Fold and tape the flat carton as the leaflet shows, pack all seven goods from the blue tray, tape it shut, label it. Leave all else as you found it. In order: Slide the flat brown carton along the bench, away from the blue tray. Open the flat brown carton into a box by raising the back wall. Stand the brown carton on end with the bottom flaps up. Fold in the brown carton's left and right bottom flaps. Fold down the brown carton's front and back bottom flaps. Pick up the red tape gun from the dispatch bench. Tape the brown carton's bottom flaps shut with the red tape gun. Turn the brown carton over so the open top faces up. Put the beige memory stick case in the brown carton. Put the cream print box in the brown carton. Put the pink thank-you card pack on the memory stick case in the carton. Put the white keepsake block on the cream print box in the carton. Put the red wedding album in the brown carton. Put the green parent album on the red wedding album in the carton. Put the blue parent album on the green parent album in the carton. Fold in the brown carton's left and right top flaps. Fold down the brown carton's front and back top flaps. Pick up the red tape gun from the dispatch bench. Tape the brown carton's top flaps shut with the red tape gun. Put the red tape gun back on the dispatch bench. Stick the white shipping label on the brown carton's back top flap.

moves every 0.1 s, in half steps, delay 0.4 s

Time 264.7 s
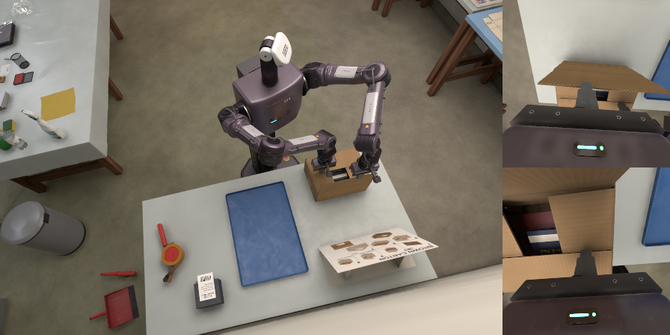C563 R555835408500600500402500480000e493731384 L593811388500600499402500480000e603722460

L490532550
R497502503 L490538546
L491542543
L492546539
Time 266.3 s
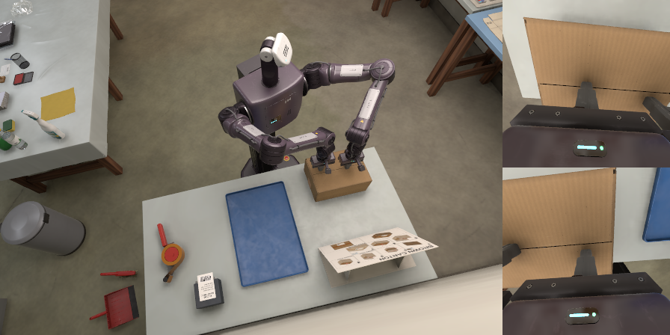C563 R554834412500600500402500480000e494730385 L588834413500600500402500481000e614732474

R494382508 L498384488e474442509
R496370506e468420536 L497378497e463426515
R496376508e469420544 L496386501e456426515
R496422506e483456529 L496430501e470456506
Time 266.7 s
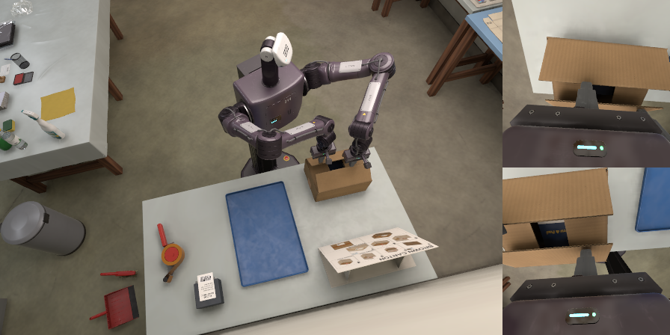C563 R554818417500600500402500480000e491723387 L590816407500600500402500480000e611725475

R496476501 L497478499
hold
hold
hold
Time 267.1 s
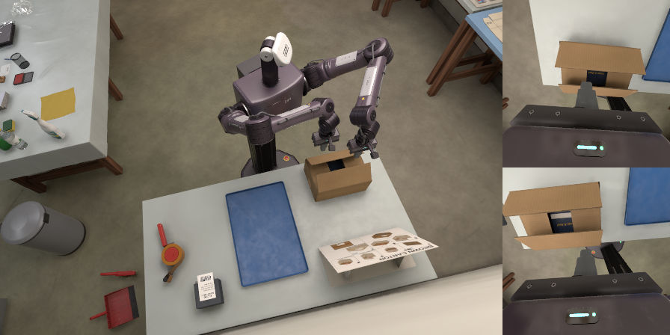C563 R553791419501600500402501480000e483706393 L590791406500600499402500481000e604710479

hold
R493498504 L493496504
R492498503 L492498503
R496500499
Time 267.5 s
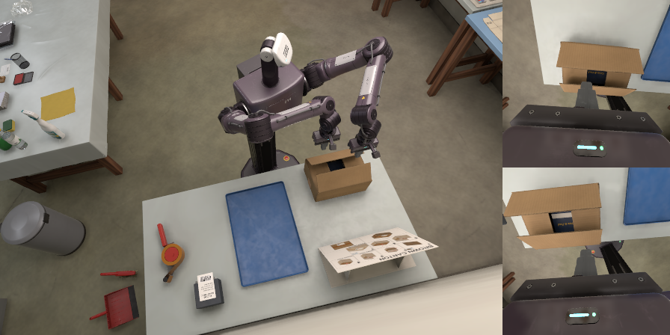C563 R554791418500600500402500480000e483705394 L591791406500600500402500480000e603708479

hold
hold
hold
B499497496
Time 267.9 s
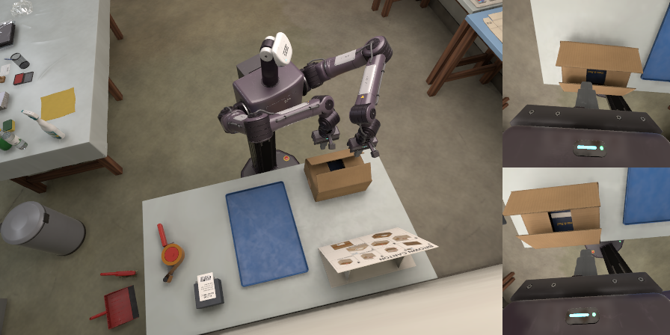C563 R553790419500600500402500480000e482705394 L590790406500600500402500480000e603708479

B494490486
B487480471
B480470457
B475462445
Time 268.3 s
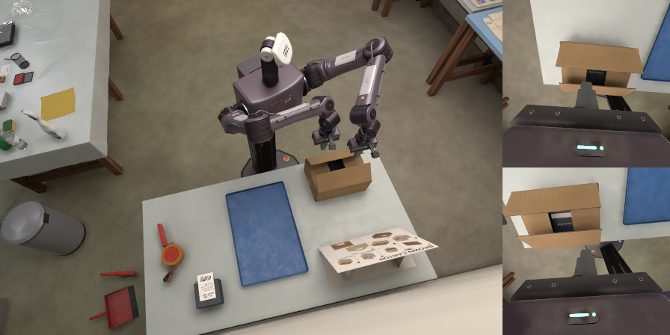C563 R553791418500600500402500480000e482705394 L590791406500600500402500481000e603708479

B471456437
R495498504 B468453431
B467453430
B468455432
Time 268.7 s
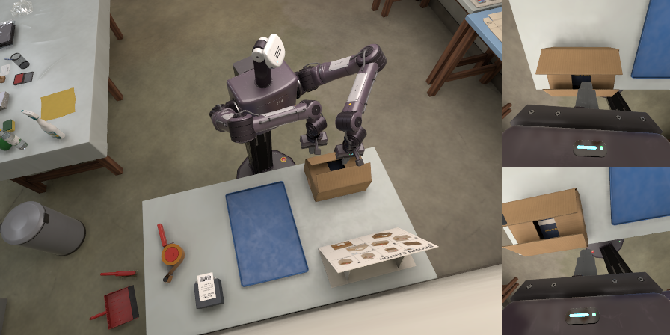C563 R535791413500600500400500490000e465705395 L570791397500600500400500491000e592708470

B471458438
B476464446
L503500501 B481471458
B488480471
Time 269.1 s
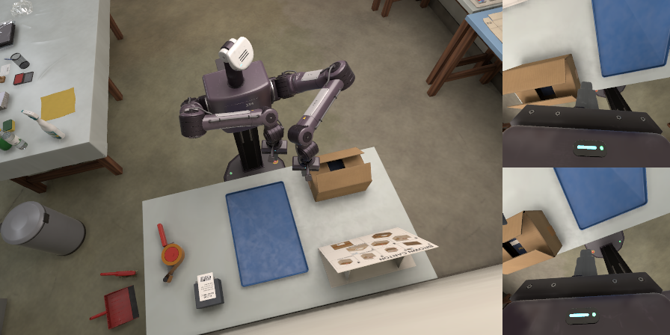C563 R492790407501600500401501512000e423705405 L523791384501600500401501512000e563708452

B494491486
hold
hold
hold
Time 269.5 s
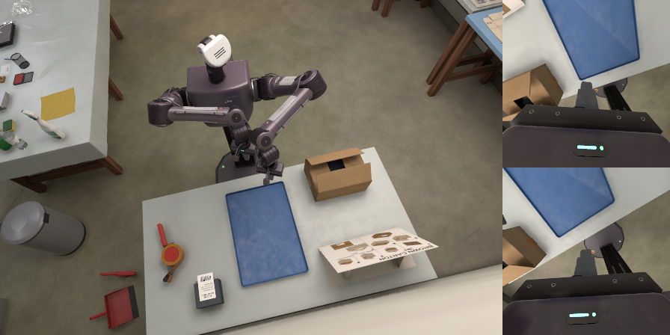C563 R461790410501600500404501527000e391705419 L489790382501600500404501527000e537708442

hold
hold
hold
hold
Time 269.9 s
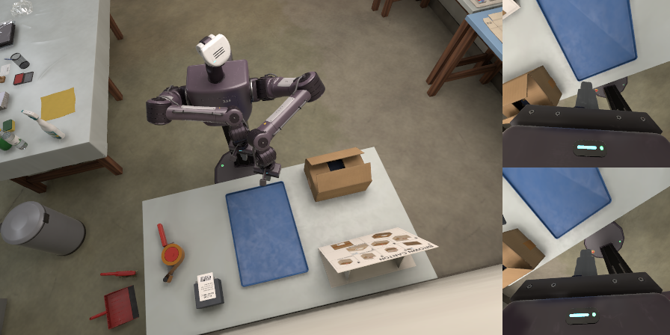C563 R462791410500600500404500528000e387705421 L489791382500600500404500528000e533708441

hold
hold
R452520472494492500510
R404540442487486500500
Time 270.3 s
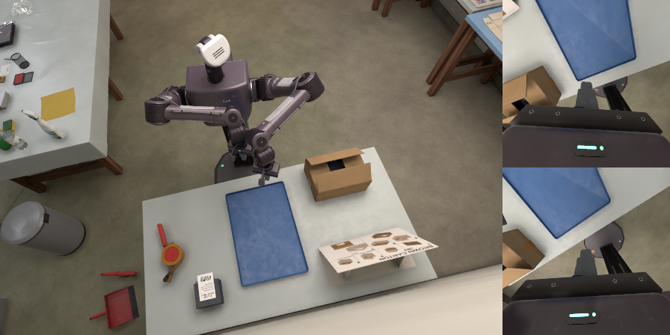C563 R460790410501600500404501528000e387705421 L487790382500600500404500528000e533708440

R384546432487484498500
R386546433487484498515
R391546436485482499500e419514504
R396544436485482501505e421516510
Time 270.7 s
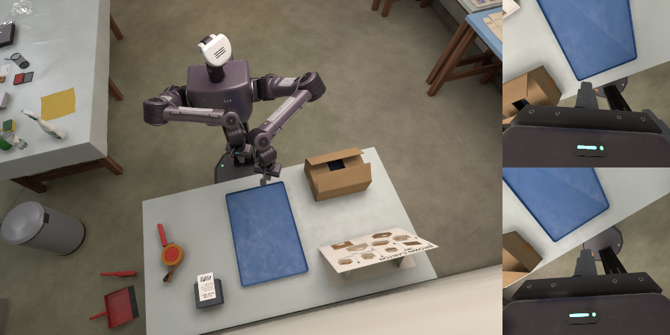C563 R454794405500600496403501524000e384705421 L488791382500600500404500528000e533708441

R397544434485484501500e422522512
R395546434485484499505e422528514
R393544433485484499500
R391544434485484499505e416558514
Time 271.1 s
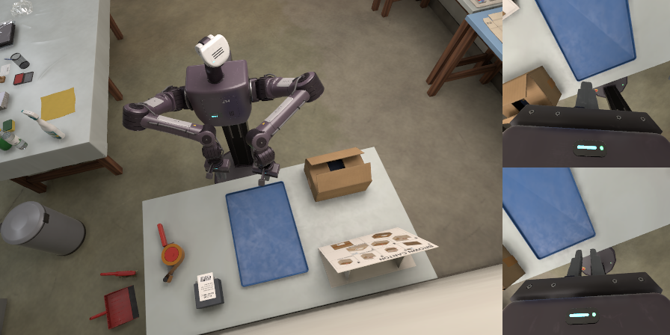C563 R429804390502599486401504511020e363709420 L487791382500600500404500528000e533708441

R393544433485484501500e410580514
R393546435485482501505e416590520
R395544432485482501500e424588530
R395544434485484501504e441580531
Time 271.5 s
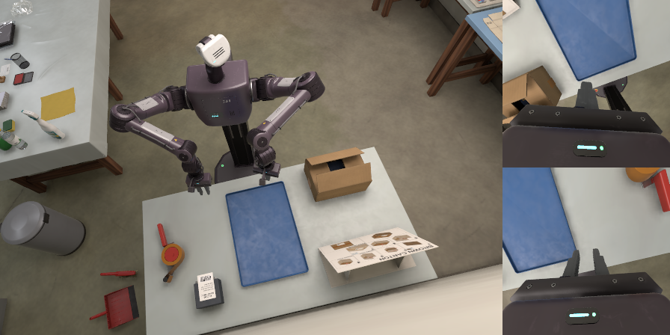C563 R406815375505597476400505498030e345714423 L487791382500600500404500528000e533708441

R395544434485484499500e457560529
R395544434485482499505e467546528
R397542434485482501500
R399542433485482501505
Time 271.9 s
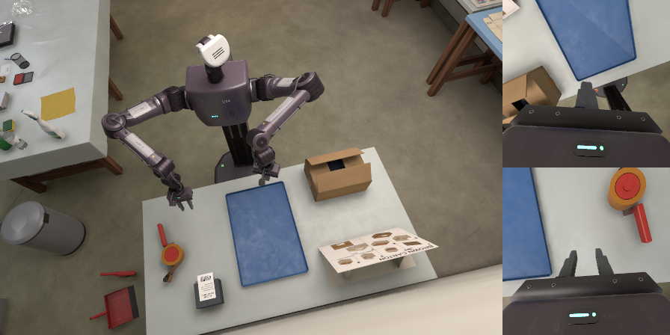C563 R382825359509594467401504484039e326733429 L487791382500600500404500528000e533708441

R401542432485482499500
R407538439485484499500e504536488
R445520464489490499500e505528490
R485504488
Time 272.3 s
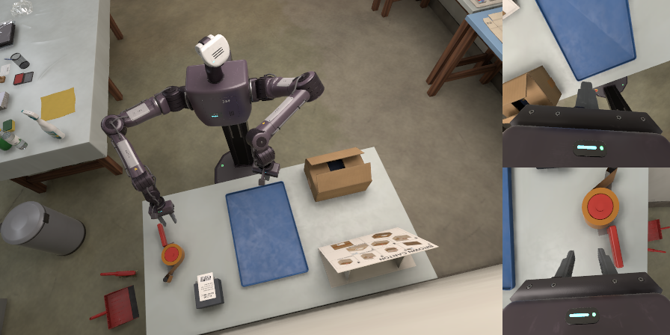C563 R359836344514590459404502471049e318744435 L487790382500600500404500528000e533708441

hold
hold
hold
hold
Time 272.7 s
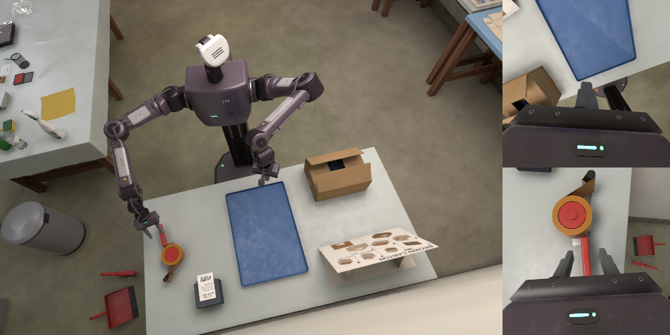C563 R342843334519587454407500463049e318751435 L487791382501600500404500528000e533708441

R504498501
R506498500
R508496499
hold
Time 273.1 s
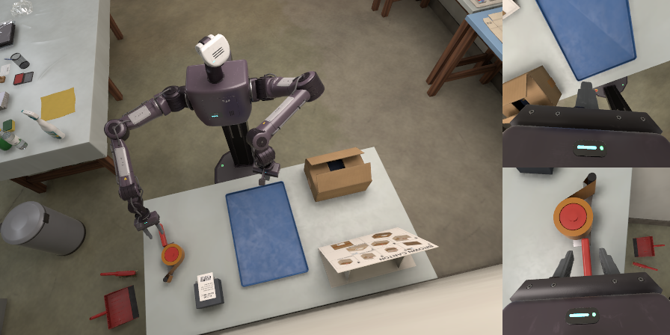C563 R342843334519586453407500463049e318751435 L487791382500600500404500528000e533708441

hold
hold
R504530499500500500497
R504560494
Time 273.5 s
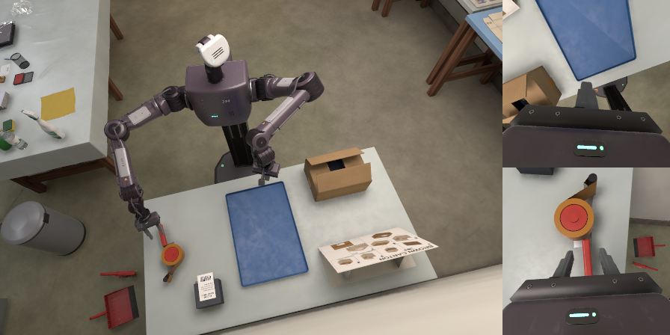C563 R343843333519587454407500463049e318751434 L487791382500600500404500528000e533708441

R506570492500498500500
R508564491
R507554489
R508540487
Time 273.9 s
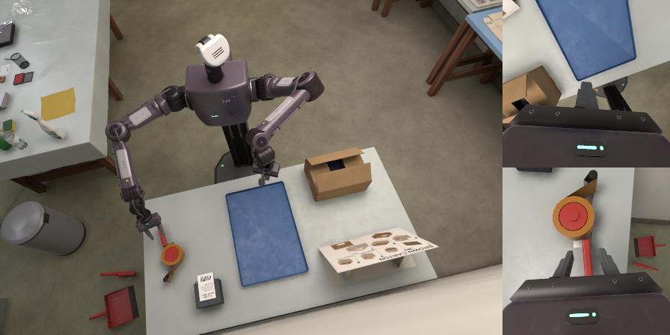C563 R344848333519587454407500463049e319752433 L487790382500600500404500528000e533708441

R510534486
R510530486
R506516492
hold
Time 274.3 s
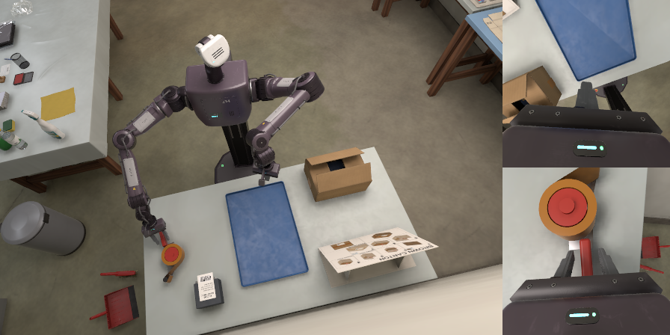C563 R345861329519587454408501462046e324759427 L487791382500600500404500528000e533708441

hold
R501496504498500501460
R501498504500500500460
R501498504500500500460
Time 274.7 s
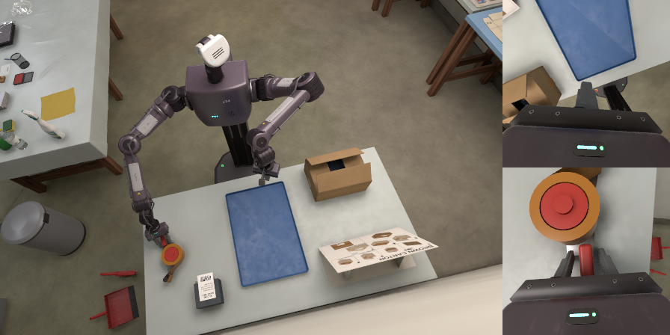C563 R346867327519587454408500462046e329764423 L487791382500600500404500528000e533708441

R503498501
R501498502500500500463
hold
hold
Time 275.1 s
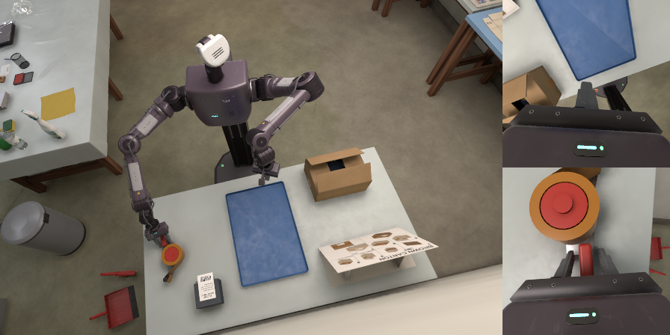C563 R346867327519587454408500462044e329764423 L487790382500600500404500528000e533708441

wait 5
R499496504
hold
R499496504
hold
hold
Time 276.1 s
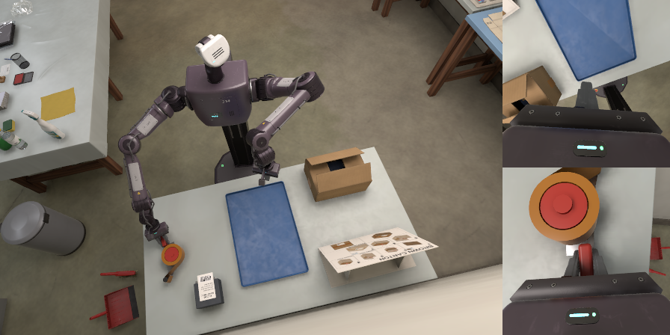C563 R346867327519587454408500462022e329764423 L487791382500600500404500528000e533708441

R501468504
R501436504
R503400501
R503382508e474442524
R501370508
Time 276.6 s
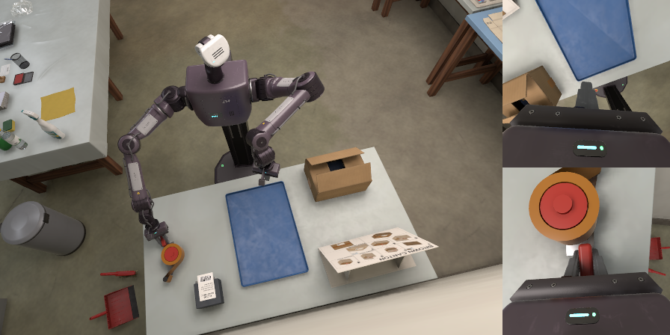C563 R345867327519587454408500462022e328764423 L487791382500600500404500528000e533708441

R499370511
R500372519
R498372526
R495374535
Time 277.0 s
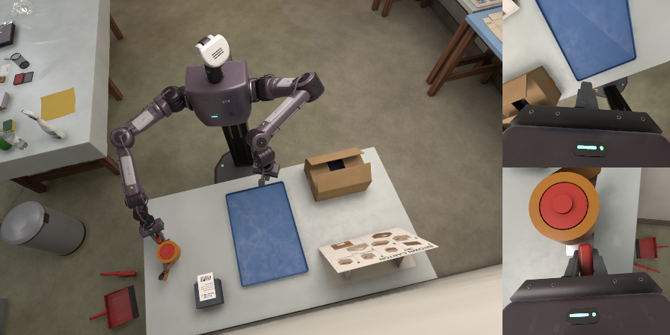C563 R345849328519587455408500462022e323753428 L487790382500600500404500528000e533708441

R493378547
R492380551e481474544
R493380553e484478541
R495380553e489480535
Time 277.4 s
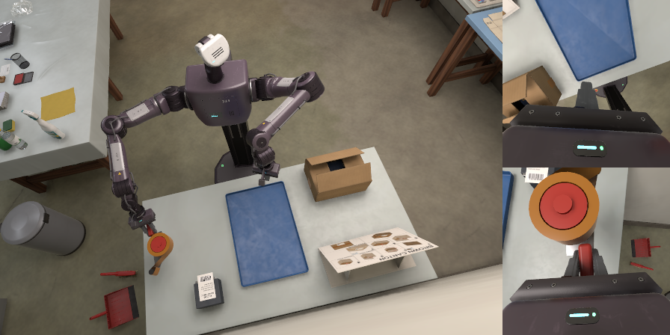C563 R344822332519587455408500462022e317743436 L487791382500600500404500528000e533708441

R493388549e493482528
R496428531e496490514
R502472512e501494502
hold
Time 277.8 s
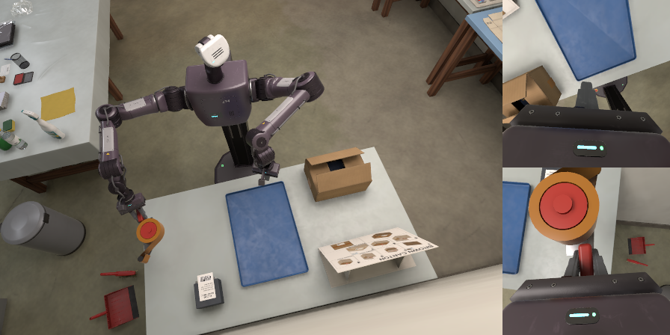C563 R342797343519587455408500462022e312738447 L487791382500600500404500528000e533708441

R504494499
hold
hold
R504492505
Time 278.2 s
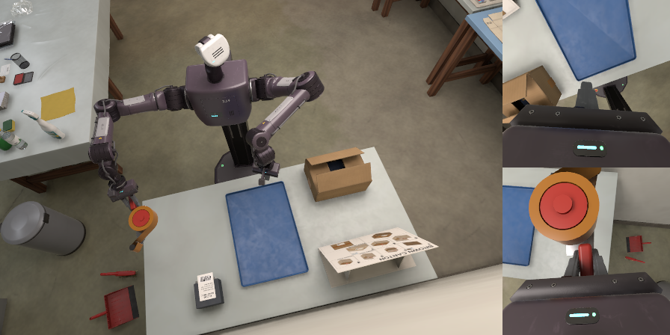C563 R341782350519587455408500462022e311736452 L487790382500600500404500528000e533708441

R506492504
hold
hold
R503496503497500499500
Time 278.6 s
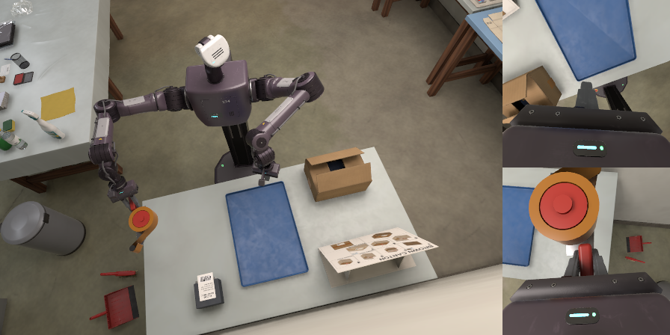C563 R341782349519587455408500462022e311736452 L487791382500600500404500528000e533708441

hold
R501494504 B500501499
B498504498
B496508497
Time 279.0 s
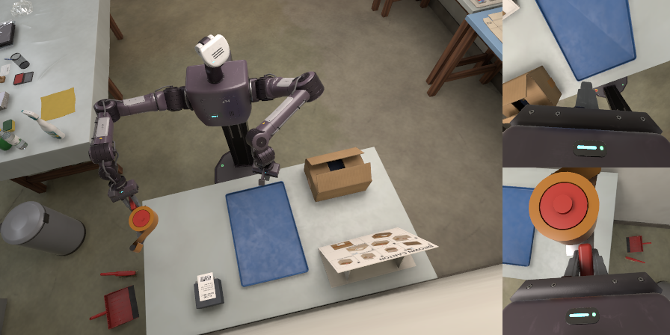C563 R341782349519587455408500462022e311736452 L487791382500600500404500528000e533708441

B494513496
R508492506496500499500 B493518494
B491523492
B489527491
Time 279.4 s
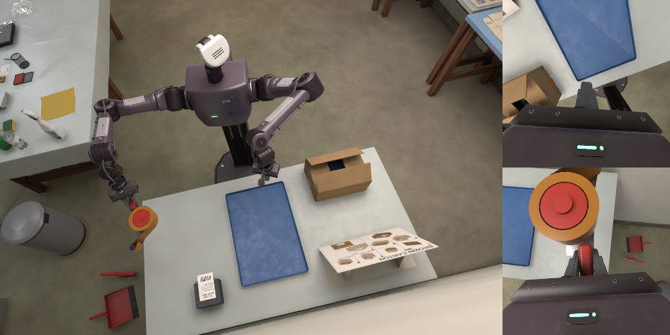C563 R341782350519587454407500462022e311736453 L487791382501600500404501529000e534708441

B487530489
B486534488
B485538487
B483542485
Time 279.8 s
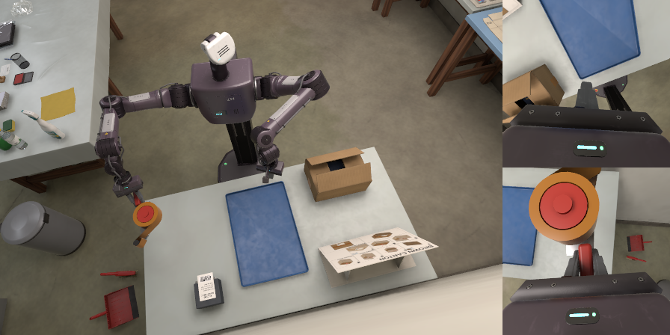C563 R346782355518587453407500464022e318736459 L492791385500600500405500530000e540708443

B482546484
B480549483
B479552482
B478554481
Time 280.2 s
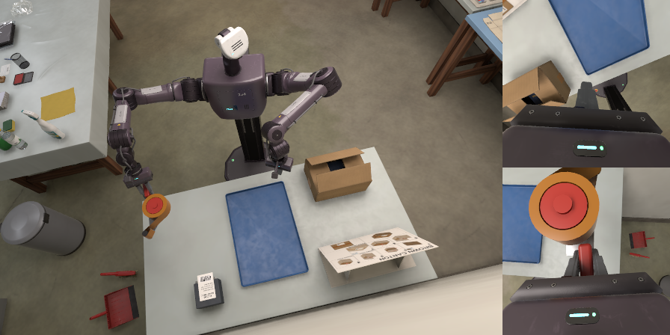C563 R356782365516587453406500467022e331736470 L503790389501600500406501534000e553708445

B478557480
B477560479
B476562478
R505494502 B475563478
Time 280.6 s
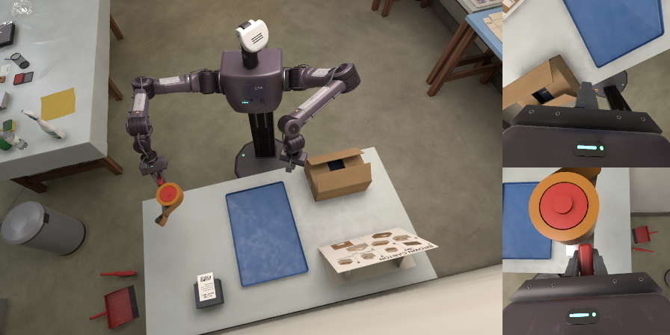C563 R370782379514587452404500472022e351736485 L519791395500600500408500539000e571708449

B474565477
B473566476
B473567476
B473568477
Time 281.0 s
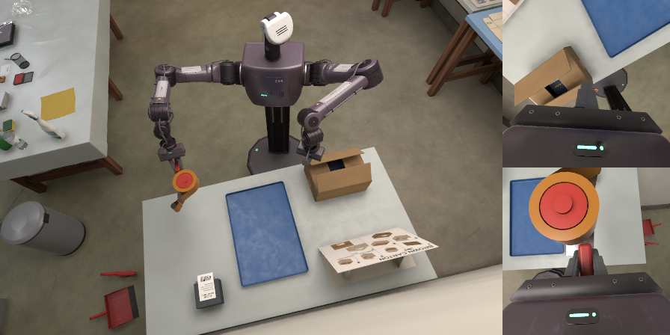C563 R388782394511587451402500479022e376736501 L538791401501600500411500545000e594708451

B474568477
B474568476
B474567476
B473567476
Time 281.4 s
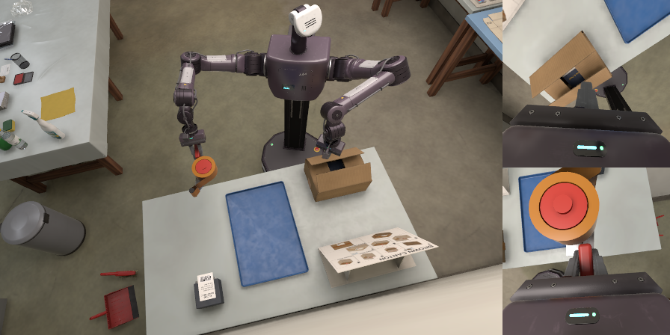C563 R410782411507587450401500486022e406736518 L560790407500600500414500551000e619708452

R501494504497500499500 B473566477
B474565477
R505494502 B475563478
B476561478
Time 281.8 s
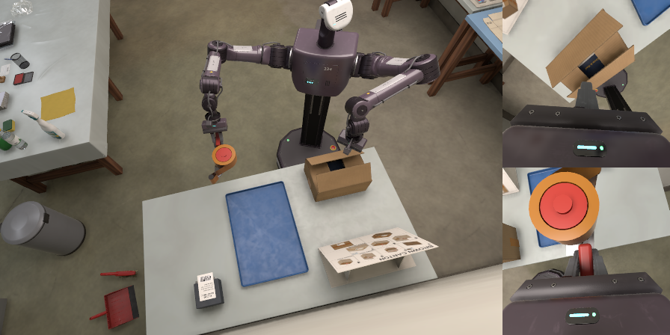C563 R434782425503587450400500493022e437736533 L582791410500600500418500557000e645708451

B477559479
B477557480
B478555481
R503494503 B479552482
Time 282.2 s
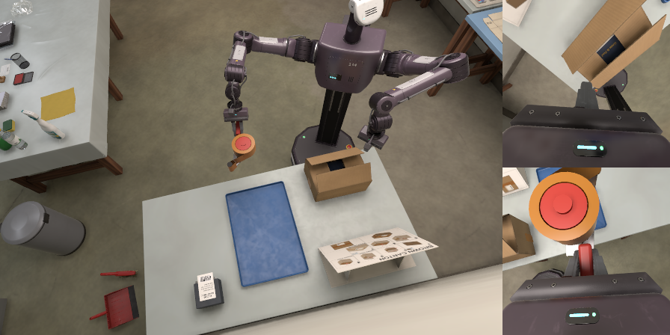C563 R457782439500586450400500500022e469736545 L605790413500600500422500563000e670708449

B481548483
B482545484
B483542485
B485538487
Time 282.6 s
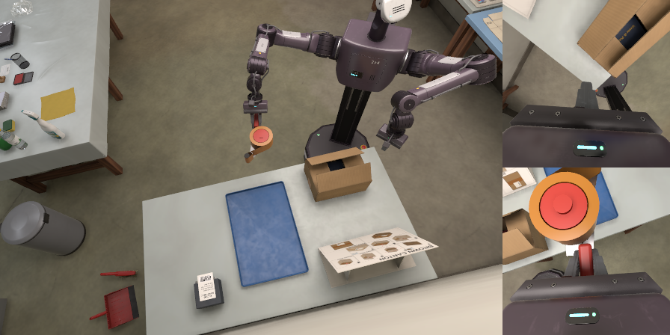C563 R479782448497587450400500507022e497736554 L624791413500600500426500568000e691708445

B486534488
B488530489
B489525491
B491521493
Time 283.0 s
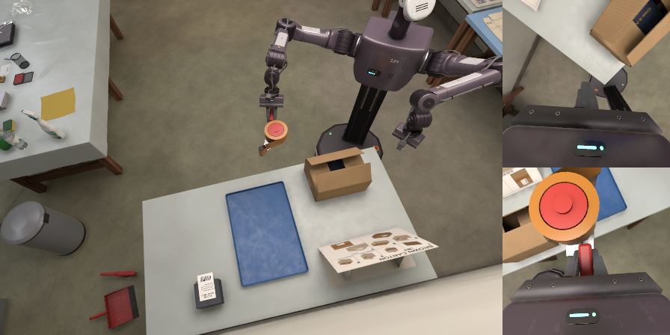C563 R497782455494587450401500512022e520736560 L640791412500600500430500571000e708708441

B493517494
B495513495
B496509497
hold
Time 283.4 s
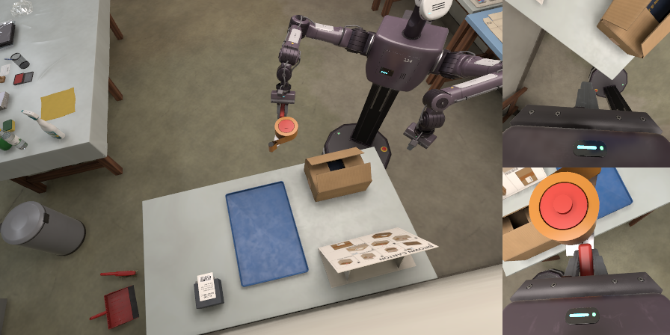C563 R509782459492587451401500515022e535736563 L651791412500600500432500574000e720708438

hold
hold
hold
hold
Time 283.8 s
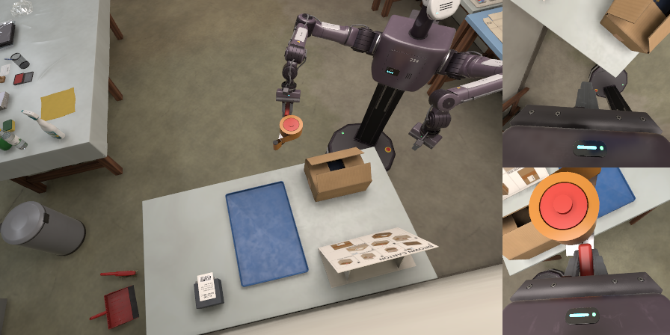C563 R514782460492587451401500516022e542736564 L655791411500600500433500575000e725708437

hold
R507490485499516485500 L491502503504486501510
R507488470500530468500 L474506505511474501515
R504488461500534464500 L467510503513470502500
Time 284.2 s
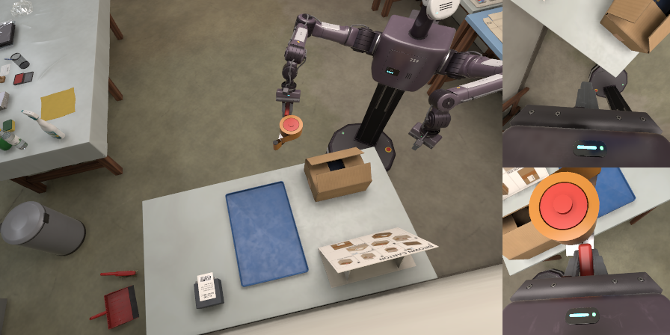C563 R514782460492587451401500516022e542736564 L655791411500600500433500575000e725708437

R504488461500536464500 L467510503511468502522
R506484462500536464500 L468506507511468502500e466506493
R509482465499534466500 L471504508511468502522e465500497
R509482465499534466500e510480442 L471504508511468502500e468506494
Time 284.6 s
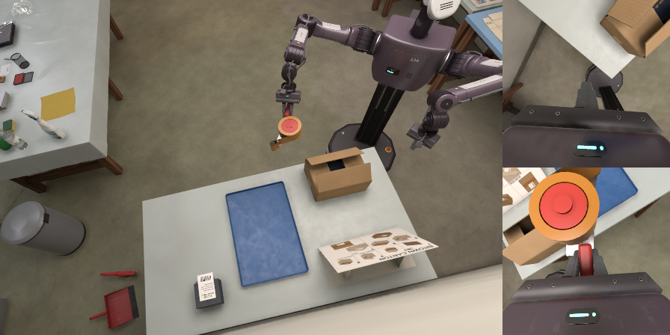C563 R514781457497588452405511528022e542734559 L652791412500600504426498568000e722709436

R507484464499536466500e512480441 L470506506511470502507
R504484463499536466500e509490440 L468508505513470502500
R504486463498534465500e512490441 L467508503513468502508
R504486461498536465500 L467508503511468502500
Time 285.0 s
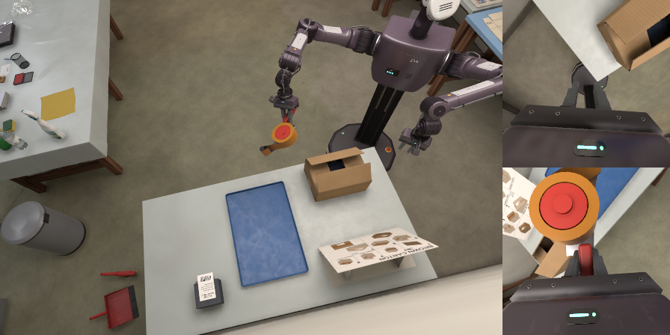C563 R515779448508588454423535553022e543730547 L644793412497599512412491547029e716710434

R506484462499536466500 L470506506511470502507
R507482464501534466500e517502439 L469504508511470502500
R507482464501534466500e520502436 L468506507511468502507
R506484462500536468500e520506442 L469506502511468502500
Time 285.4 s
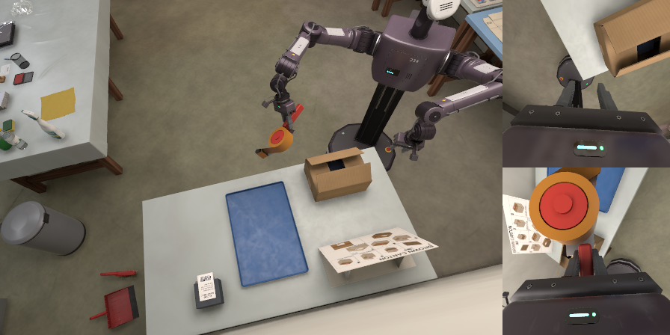C563 R515777440520585451452552571022e545727536 L636795413492597521404487523044e711714431

R504486461499536466500e519510451 L469506502511470502508
R504484463499536466500e521514451 L468506505511470501500
R504484463501536466500e523516450 L466506505513468500507
R504484463501536466500e525518449 L468506505513468502500
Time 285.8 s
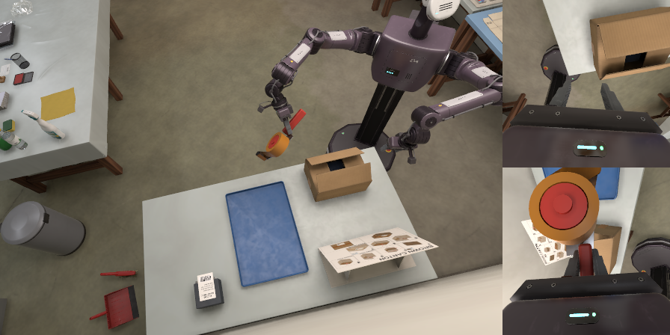C563 R515774431529579447489558581022e548727524 L628797414485595527401485498058e708719428

R504482463499536466500e527522449 L469506502511470502507
R506482462499536466500e525522456 L469506502511470502500
R506484462501534466500e521520463 L468504505511470502508
R503484465501534466500e513516477 L468504505511468502500
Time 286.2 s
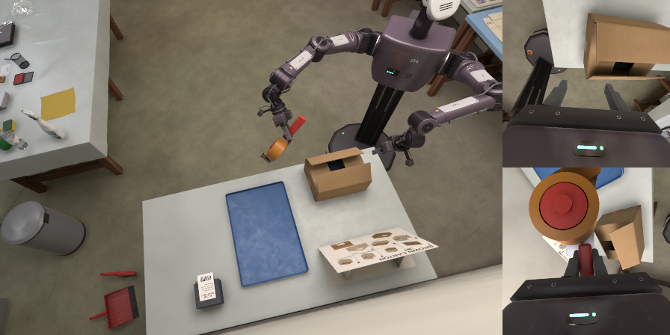C563 R515772421534572439528554580022e552730515 L620798414478592531405486473073e705725426

R503486465501536466500e503514490 L467506503511468502507
R502484463501536466500e498514494 L467506503511470502500
R502484463501536466500e500514494 L467506503511470502507
R503484465501536466500e501512496 L467506503511468502500
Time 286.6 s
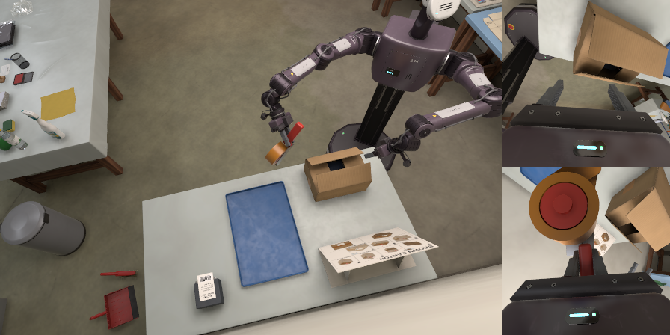C563 R515769412535563431561540568022e557734506 L612800414469589533414488450088e704730424

R503484465503536465500e502510495 L469506502511468502508
R503484465503536465500e508510487 L469504502511470502500
R505486466502534468500e510510486 L471504501511472501500
R507490483500520481500e505508490 L484502501507482502500
